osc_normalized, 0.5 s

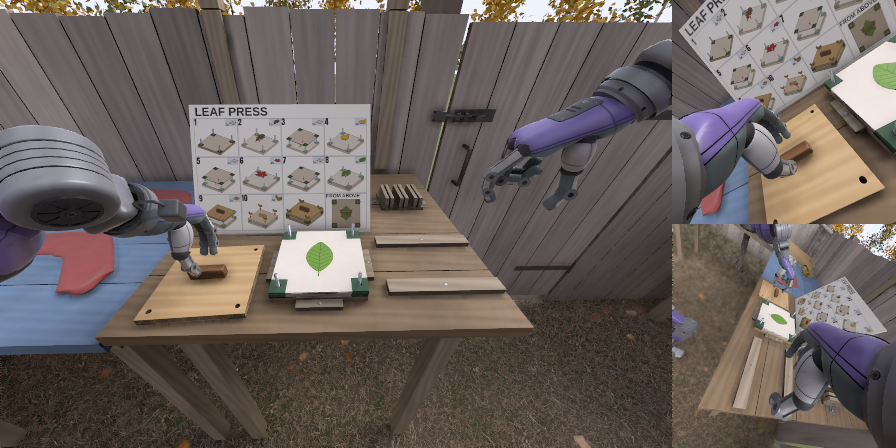R 504 -272 173, 0 0 -100, 24 97 0, 41, tips 15 8 117, 15 85 118, 7 44 74, -10 41 66. L 502 237 59, 0 0 -100, -100 -7 0, 37, tips 15 -21 124, 24 -73 126, 6 -73 125, -10 -40 66. Base. Head 0 35. Camera 212 0 336, 82 0 -57, 0 -100 0

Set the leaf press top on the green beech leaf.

[0.000, 0.000, 0.000, 0.000, 0.000, 0.000, 0.13, 0.000, 0.000, 0.000, 0.000, 0.000, 0.000, 0.000, 0.000, 0.000, 0.000, 0.000, 0.000, 0.000, -0.001, -0.164, 0.000, 0.000, 0.000, 0.23, 0.000, 0.000, 0.000, 0.000, 0.000, 0.000, 0.000, 0.000, 0.000, 0.000, 0.000, 0.000, 0.000, 0.000, 0.000, 0.000, 0.000]
